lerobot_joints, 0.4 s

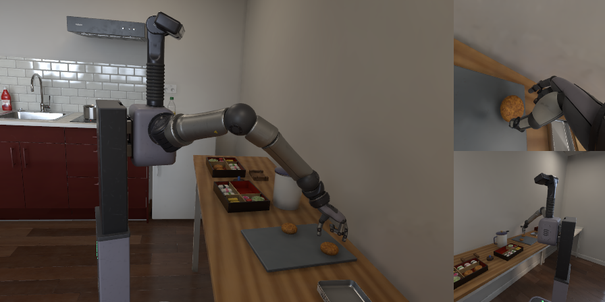R joints 131 55 3 83 77 28 -99, 518 -489 69, 0 1 -100, 72 -69 0, 42, tips 12 2 105, 12 77 105, 5 37 62, -8 34 55. Torso joints 819. Base. Camera -185 -1180 557, 40 88 -25, 91 -40 7
{"j1.pos": 131.3, "j2.pos": 54.6, "j3.pos": 3.1, "j4.pos": 82.6, "j5.pos": 76.8, "j6.pos": 27.6, "j7.pos": -98.6, "grip.pos": 52, "thumb_x.pos": 12.5, "thumb_y.pos": 1.9, "thumb_z.pos": 104.6, "index_x.pos": 12.5, "index_y.pos": 77.0, "index_z.pos": 105.4, "middle_x.pos": 5.0, "middle_y.pos": 36.6, "middle_z.pos": 62.2, "ring_x.pos": -8.4, "ring_y.pos": 33.9, "ring_z.pos": 55.4, "t1.pos": 818.7, "forward.pos": 0.0, "left.pos": 0.0, "turn_left.pos": 0.0}

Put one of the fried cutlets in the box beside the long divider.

{"j1.pos": 124.8, "j2.pos": 54.2, "j3.pos": 4.9, "j4.pos": 80.8, "j5.pos": 71.0, "j6.pos": 25.1, "j7.pos": -91.7, "grip.pos": 53, "thumb_x.pos": 12.6, "thumb_y.pos": 1.6, "thumb_z.pos": 104.5, "index_x.pos": 12.5, "index_y.pos": 77.2, "index_z.pos": 105.4, "middle_x.pos": 5.0, "middle_y.pos": 36.6, "middle_z.pos": 61.5, "ring_x.pos": -8.4, "ring_y.pos": 33.9, "ring_z.pos": 55.3, "t1.pos": 818.7, "forward.pos": -0.1, "left.pos": 0.2, "turn_left.pos": 0.0}
